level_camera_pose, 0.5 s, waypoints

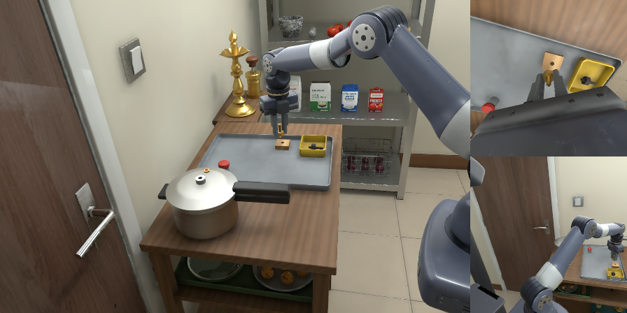R 86 564 1072, 0 100 0, 96 0 29, 20. Base. Camera 1486, -5 52 86, 99 10 0
R521641518500600500596500529020 B500500500

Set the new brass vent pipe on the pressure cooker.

R496622483500600500583500555000
